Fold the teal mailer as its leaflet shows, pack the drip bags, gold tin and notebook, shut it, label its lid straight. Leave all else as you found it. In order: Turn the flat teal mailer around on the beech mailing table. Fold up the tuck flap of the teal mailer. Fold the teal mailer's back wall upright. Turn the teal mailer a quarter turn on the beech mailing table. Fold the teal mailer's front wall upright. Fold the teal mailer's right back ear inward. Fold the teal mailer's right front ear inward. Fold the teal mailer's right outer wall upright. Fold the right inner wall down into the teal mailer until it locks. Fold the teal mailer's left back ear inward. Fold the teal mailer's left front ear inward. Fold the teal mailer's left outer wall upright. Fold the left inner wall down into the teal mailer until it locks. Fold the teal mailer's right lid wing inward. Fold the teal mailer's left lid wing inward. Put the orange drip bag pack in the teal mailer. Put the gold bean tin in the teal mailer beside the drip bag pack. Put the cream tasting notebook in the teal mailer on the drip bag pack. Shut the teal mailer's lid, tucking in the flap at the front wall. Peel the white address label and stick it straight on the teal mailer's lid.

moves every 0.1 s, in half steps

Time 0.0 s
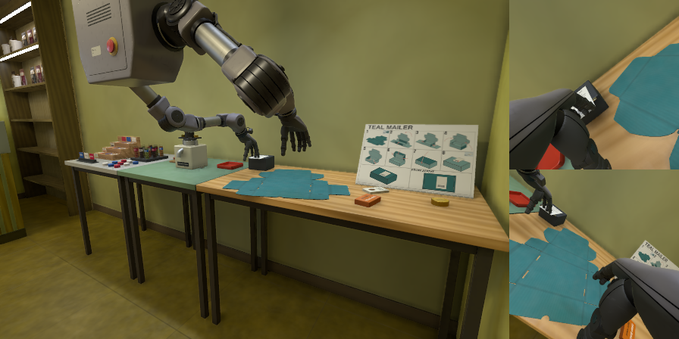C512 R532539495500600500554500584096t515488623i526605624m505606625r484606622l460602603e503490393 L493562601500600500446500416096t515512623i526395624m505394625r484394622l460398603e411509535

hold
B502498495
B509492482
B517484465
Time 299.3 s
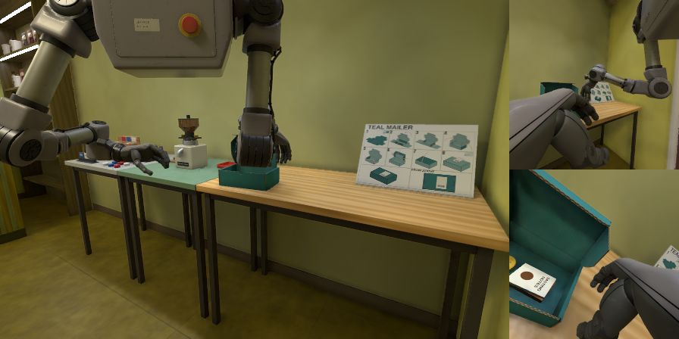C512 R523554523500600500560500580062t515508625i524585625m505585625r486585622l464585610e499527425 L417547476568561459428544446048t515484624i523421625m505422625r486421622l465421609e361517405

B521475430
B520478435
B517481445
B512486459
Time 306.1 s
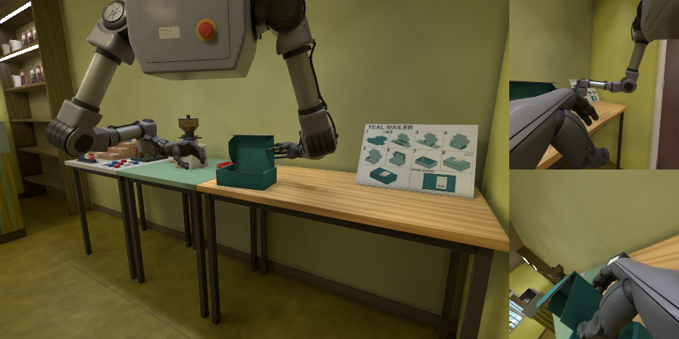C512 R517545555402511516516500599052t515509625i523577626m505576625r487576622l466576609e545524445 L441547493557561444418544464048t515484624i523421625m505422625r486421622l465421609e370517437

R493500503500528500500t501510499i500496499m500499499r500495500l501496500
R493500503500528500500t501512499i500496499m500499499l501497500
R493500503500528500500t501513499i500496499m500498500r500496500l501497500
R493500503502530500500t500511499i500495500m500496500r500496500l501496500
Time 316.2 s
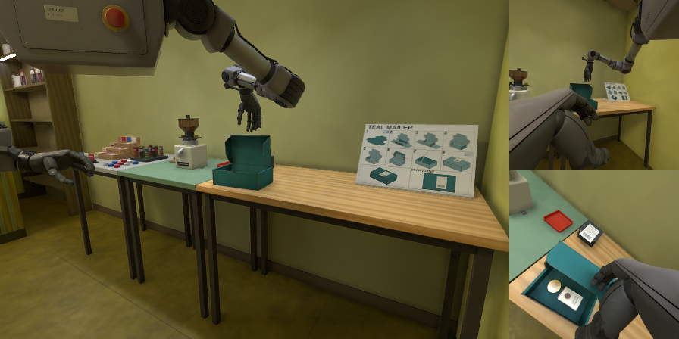C512 R486517546482593468547537580072t515503624i524590626m505590625r485590622l463590609e525486473 L364547445577561480447544427048t515484624i523421625m505422625r486421622l465421609e331517361

hold
hold
hold
hold
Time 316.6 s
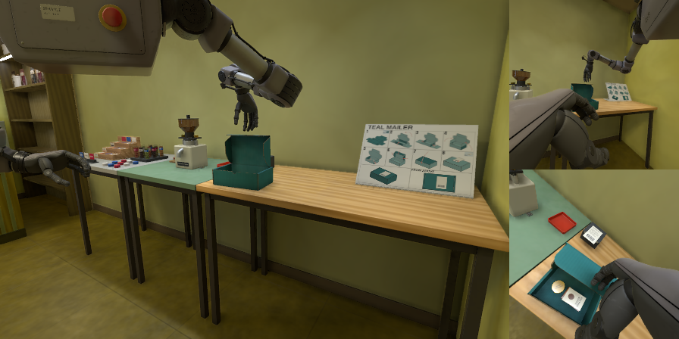C512 R484517546482593468546537581072t515503624i524590626m505590625r485590622l463590609e524486473 L363547444577561481448544427048t515484624i523421625m505422625r486421622l465421609e331517360

hold
hold
R502500517500498500500
R504500536
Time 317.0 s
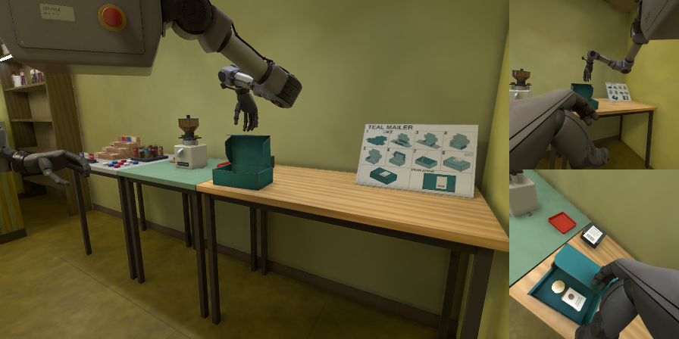C512 R485517547482593468546537581072t515503624i524590626m505590625r485590622l463590609e522488474 L363547444577561481448544427048t515484624i523421625m505422625r486421622l465421609e330517360

R510502560500496502500
R521506575
R529522575500496500500
R528538564t500502500i500499500m500499500r500499500l500499500
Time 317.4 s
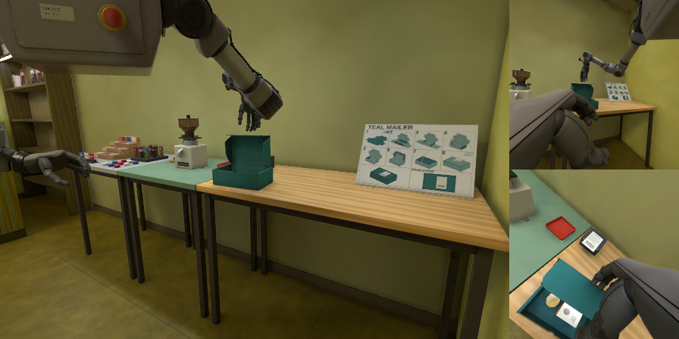C512 R488519561482592467543538582072t515503624i524590626m505590625r485590622l463590609e507496483 L363547444577561481448544427048t515484624i523421625m505422625r486421622l465421609e330517360

R521552540
R511556521t500503500m500498500l500499500
R503548503m500499500r500498500l500501500
R496532493t500509500i500496500m500498500r500495500l500499499
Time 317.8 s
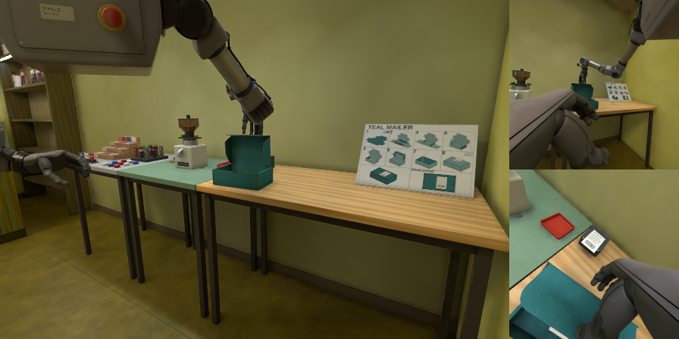C512 R491529567482593466543538582068t515506624i524589626m505589625r485589622l464585610e501500485 L363547444577561481448544427048t515484624i523421625m505422625r486421622l465421609e330517360

R493520488t500502500i500499500r500499500l500502499
R491516486t500504500i500496500m500495500r500497500l500498499
R492514484504500499500i500495500m500495500r500496500l500498500
R492512484507500496500t500500501m500495500l501495500
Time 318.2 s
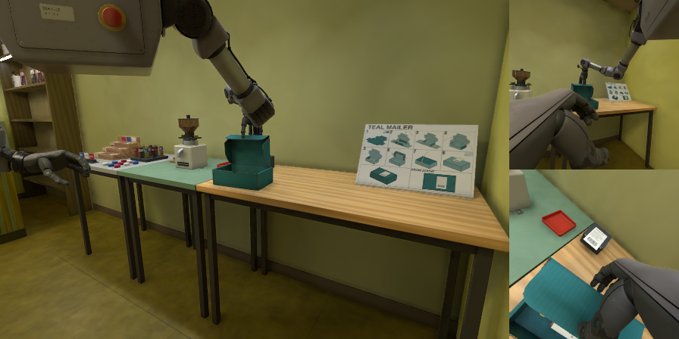C512 R489533564483593468543536583060t515510624i524585626m505585625r486585622l464584609e503502481 L363547444577561481448544427048t515484624i523421625m505422625r486421622l465421609e330517360

R494510484512500493500i500495500m500495500r500495500
R491510486519500490500t500507500i500498500m500498500r500495500l501496500
R492512484524502487500t500509500
R492512484526500486500t500509499i500499500l500498500
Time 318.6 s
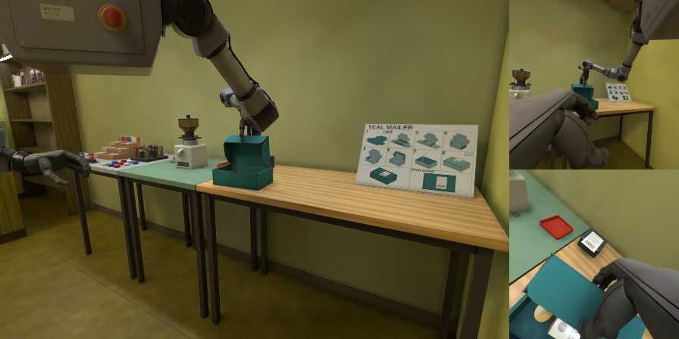C512 R488535561490597480546522586053t515513625i524581626m505581625r486579622l465579609e505505473 L363547444577561481448544427048t515484624i523421625m505422625r486421622l465421609e330517360

R490512481528500484500t500507499i500496499m500497499l501497500
R490514481530500485500i500495499m500495499l501496500
R489516479532500485500t500505499
R489518477533500483500i500496500m500496500l501497500
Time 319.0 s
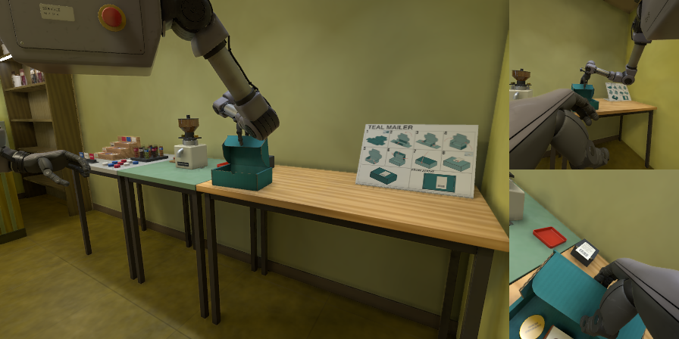C512 R486537559501600502547498588045t515519624i523578625m505578625r486578622l466576609e504512461 L363547444577561481448544427048t515484624i523421625m505422625r486421622l465421609e330517360

R488520474533500483500t500504500i500496500r500499500
R484524472533500483500t500504500i500496500m500496500l500498500
R483528467535502482500t501505500i500495500r500499500l499500500
R484532465535502482500t501506500i500494500m500496500r500498500
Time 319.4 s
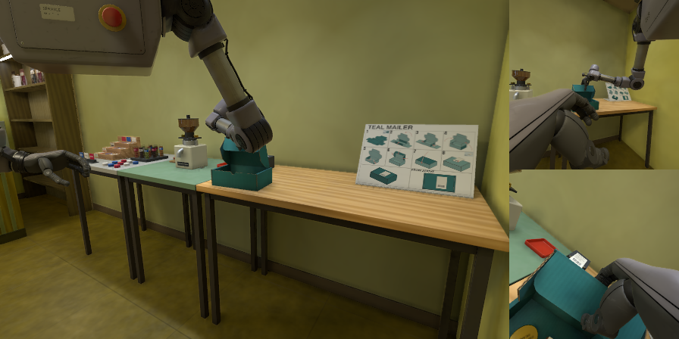C512 R484541554514595526545470584039t515521624i523575625m505576625r486578622l466574609e496520446 L363547444577561481448544427048t515484624i523421625m505422625r486421622l465421609e330517360

R484538465533500481500t501507499i500494499m500495499l500499500
R485540468533500481500t501508499i500493499m500495499l500499500
R485542470533500483500t500509498m500494499r500498499
R486544472533500483500t500510498i500494500m500496500
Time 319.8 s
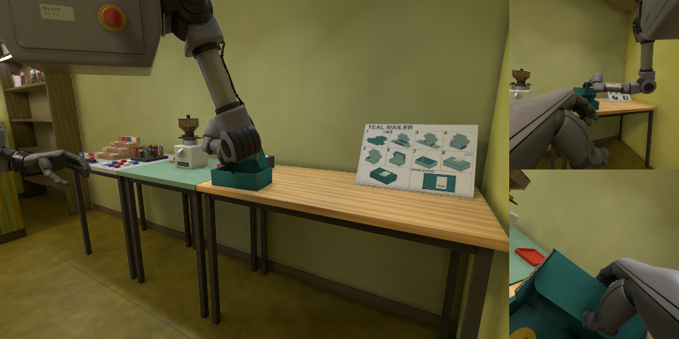C512 R481547548526583549540445573033t515525624i523572625m505573624r487576622l466574609e488523430 L363547444577561481448544427048t515484624i523421625m505422625r486421622l465421609e330517360

R487546476533500483500t500507499
R489548479533500483500t500503500i500497500m500498500
R492546482530498485500t500499500i500499500m500499500
R493544486528498486500t500498500
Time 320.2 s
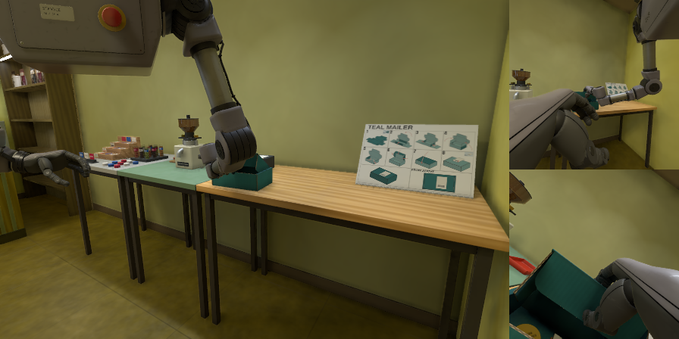C512 R479554544536566566531424558031t515526624i523572625m505572625r487574621l466574609e486524425 L363547444577561481448544427048t515484624i523421625m505422625r486421622l465421609e330517360

R494536490521498489500t500498500i501500500r500501501
R495524495514498493500t500499500m500499500
R499512498507500496500t500499500
R500506500502500499500i500499500m500499500
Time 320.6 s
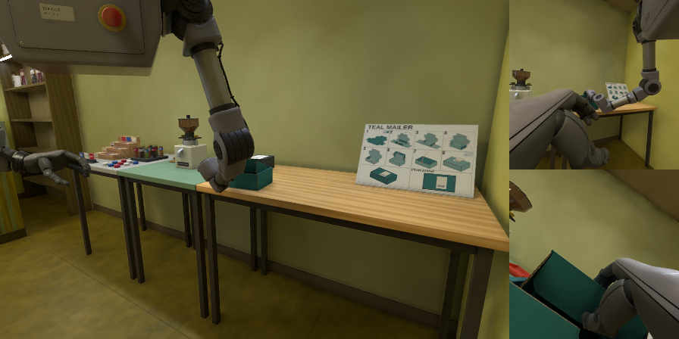C512 R478559543539555574526416548035t515523624i523573625m505573625r487575622l466574609e484524427 L363547444577561481448544427048t515484624i523421625m505422625r486421622l465421609e330517360

hold
Ri501500500
Rm500499500
R500498498495500503500m500499500
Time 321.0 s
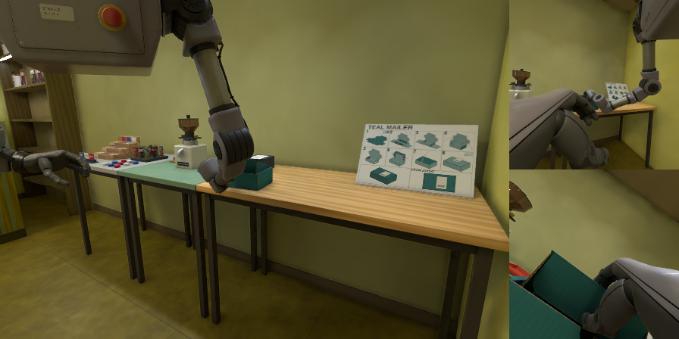C512 R478559543539555574526416548036t515522624i523574625m505573625r487575622l466574609e484524427 L363547444577561481448544427048t515484624i523421625m505422625r486421622l465421609e330517360

R499496498488502505500t500499500m500501500
R496496493481502510500i500501500r500501500l500501500
R494496490474502514500i500499500
R492494490472502516500i500499500
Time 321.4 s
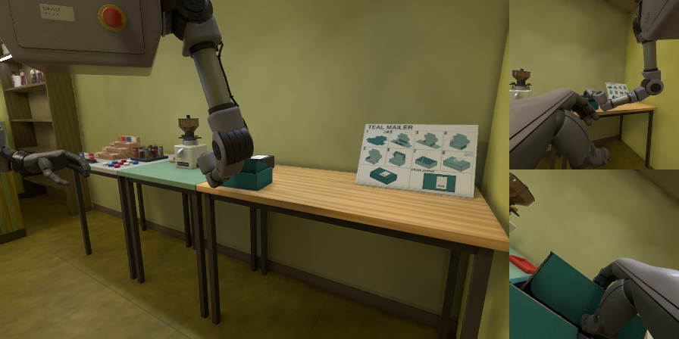C512 R477559541536566566532425558041t515520624i523576626m505576626r487576622l466574609e484524424 L363547444577561481448544427048t515484624i523421625m505422625r486421622l465421609e330517360

R492496490470502515500t500499500i500501500m500500499r500503500l499503500
R494498490472500516500t500495500i500505500m500504499r499506500l499506500
R496500491474500514500t500497500i500502500m500501499r500502500l500502500
R496504491474500512500t500495500i500503500m500503500r500503500l499503500
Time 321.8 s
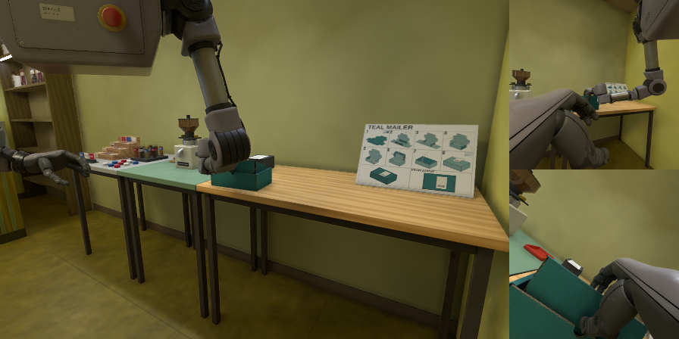C512 R476559539527582550540443572050t515516624i524580626m505580625r486580622l465579610e482524421 L363547444577561481448544427048t515484624i523421625m505422625r486421622l465421609e330517360

R494506492476500513500t500496500m500501500
R494508492476500513500t500493500i501505499m500505499r500505500l499505500
R494512490479500511500t500498500i500503499m500502499r500502500l500502500
R494518490484500508500t500497500i501505499m500504499r500505500l499504500
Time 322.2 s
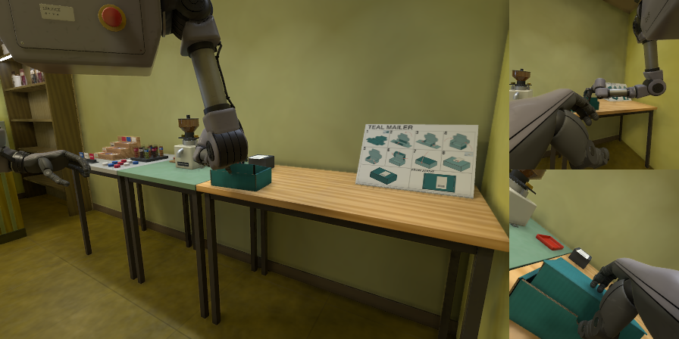C512 R474561536519591536544460580059t515510624i524584625m505585624r486583622l465582610e480525422 L363547444577561481448544427048t515484624i523421625m505422625r486421622l465421609e330517360

R494524490488500505500t500496500i501506500m500505500r500505500l499505500
R494524490493500503500i500504500r500504500
R496524493496500501500i500501501m500503501
R497520495
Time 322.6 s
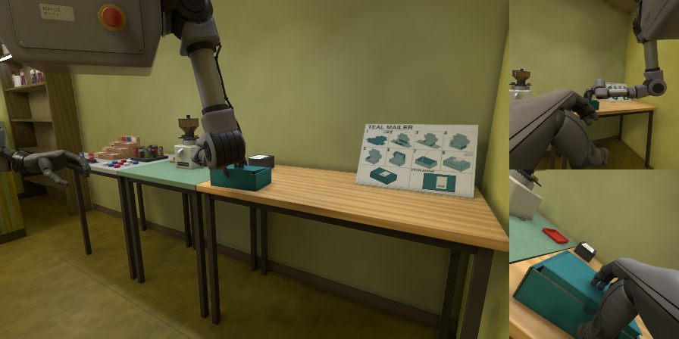C512 R473565534517594530545465583068t515507624i524590625m505591624r486588622l463587610e479525422 L363547444577561481448544427048t515484624i523421625m505422625r486421622l465421609e330517360

R497514497m500499501
R499510498i500498500m500498501
R499506496i500497500m500497501
R497502495m500496501
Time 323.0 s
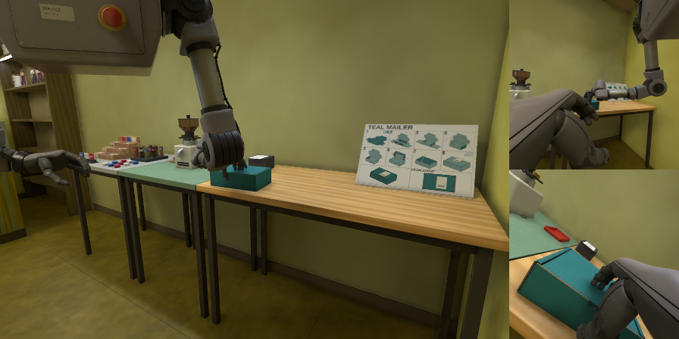C512 R473567534517594530545466583068t515506624i524588625m505591626r486588622l463587610e478525421 L363547444577561481448544427048t515484624i523421625m505422625r486421622l465421609e330517360

R497500495i500499500m500495500
Rm500495500
R499502498m500495500
Rm500496500
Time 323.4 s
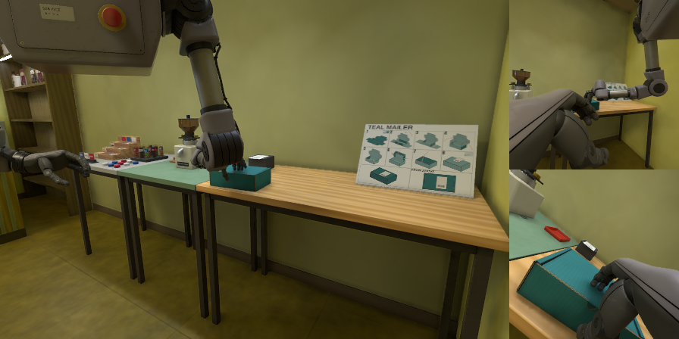C512 R472567533517594530545466583066t515506624i524587625m505588626r486588622l463587610e478525420 L363547444577561481448544427048t515484624i523421625m505422625r486421622l465421609e330517360

hold
Rm500496499
hold
hold
hold
hold
Rm500498500
hold
hold
hold
Rm500499500
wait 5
Rm500499501
hold
hold
hold
Rm500500501
Rm500501500
hold
R500502498
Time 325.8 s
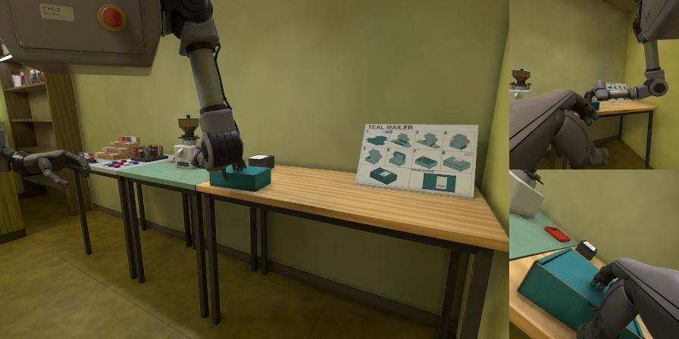C512 R472567533517594530545466583066t515506624i524587625m505587625r486588622l463587610e478525420 L363547444577561481448544427048t515484624i523421625m505422625r486421622l465421609e330517360

R500500498
R499498498
R499496498
R499496498504502499500
R499496498512502495500
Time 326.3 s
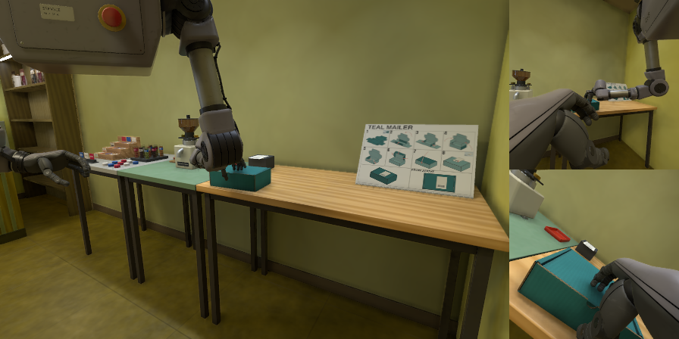C512 R472567532517594531545465582066t515506624i524587625m505588626r486588622l463587610e477525419 L363547444577561481448544427048t515484624i523421625m505422625r486421622l465421609e330517360

R499498496519500490500
R499498496524500487500
R499502498528500484500
R498506500533500483500
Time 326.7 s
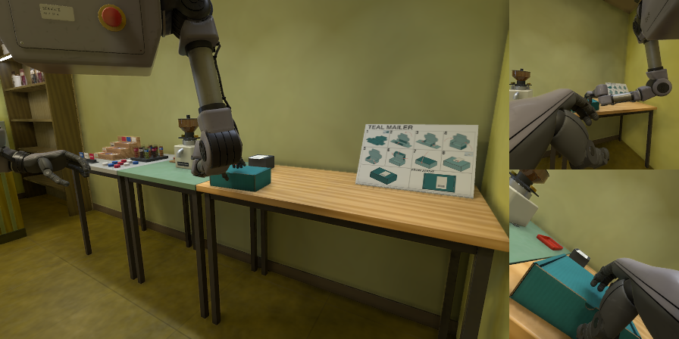C512 R472566532526585545541448575066t515506624i524587625m505587626r486588622l463587610e477524417 L363547444577561481448544427048t515484624i523421625m505422625r486421622l465421609e330517360

R500508500533500481500
R501508502533498483500
R501508504530498485500
R501508502528498484500
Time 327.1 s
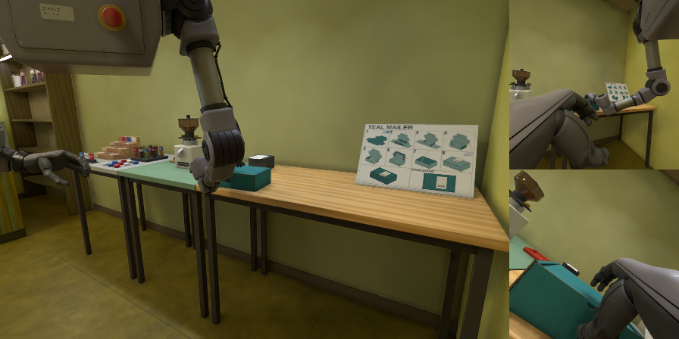C512 R473567533536568564533427560066t515506624i524587625m505587626r486588622l463587610e479524418 L363547444577561481448544427048t515484624i523421625m505422625r486421622l465421609e330517360

R500504502523500489500
R500502502516500494500
hold
R502502500502500499500
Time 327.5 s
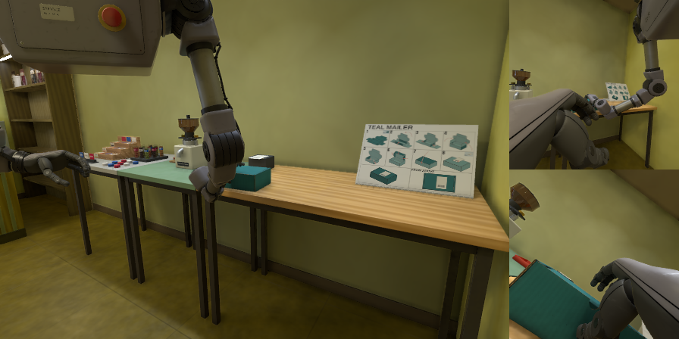C512 R473567534539558572528418550066t515506624i524587625m505587626r486588622l463587610e478525421 L363547444577561481448544427048t515484624i523421625m505422625r486421622l465421609e330517360

hold
hold
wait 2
Rt500499500i500501500
Rt500495501i501506501m500503500r501493499l500499500
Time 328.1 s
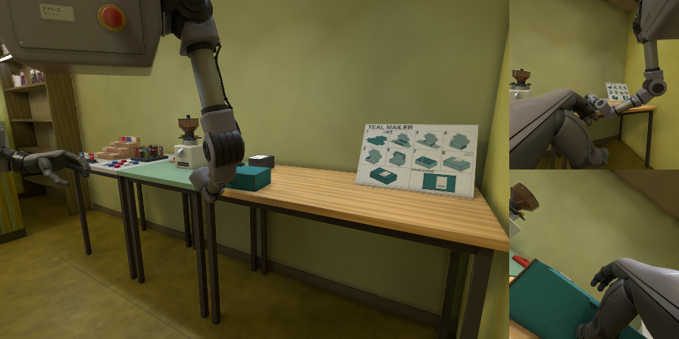C512 R473568534539557572528418550066t515506624i524588625m505587626r486588622l464587610e478525421 L363547444577561481448544427048t515484624i523421625m505422625r486421622l465421609e330517360

Rt500489500i501512500m500509500r502472489l504482501
Rt501485499i501513500m500515500r503455466l508460488
Rt501486498i501512498m500516499r502461450l509453465
Rr501480456l505470453
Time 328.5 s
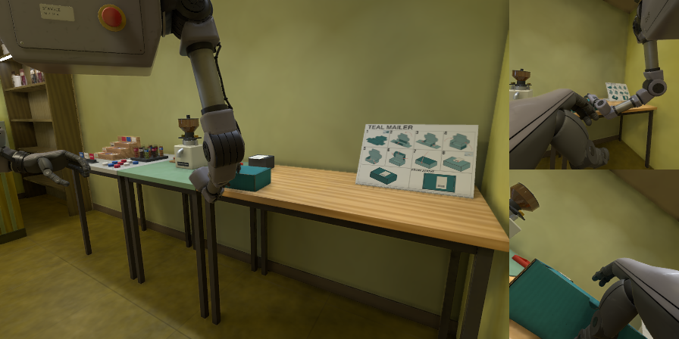C512 R473568534539557572528418550096t515490623i526603625m505603625r489541581l473541588e478525421 L363547444577561481448544427048t515484624i523421625m505422625r486421622l465421609e330517360

Rm500505500
Rt500499500l499501483
Ri500501500l500500493
R500498500t500504501i500496501m500495500
